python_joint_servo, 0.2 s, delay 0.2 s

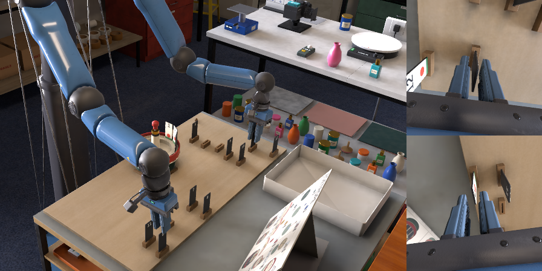R joints 12 41 51 6 -91 -102, 664 -312 121, 4 10 -99, -100 0 -4, 18. L joints 14 27 67 5 -95 77, 582 315 69, 0 -10 -100, -100 0 0, 18. Torso joints 830. Base. Camera 1314 -1081 1066, -48 69 -54, 80 60 6
right.servo_j([0.203, 0.724, 0.892, 0.106, -1.593, -1.773])
right.gripper.move(0.018)
left.servo_j([0.236, 0.468, 1.173, 0.096, -1.664, 1.341])
left.gripper.move(0.018)
torso.move(0.830)
base.move(0.000, 0.000, 0.000)

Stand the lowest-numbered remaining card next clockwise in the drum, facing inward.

left.servo_j([0.235, 0.467, 1.176, 0.096, -1.667, 1.343])
left.gripper.move(0.000)
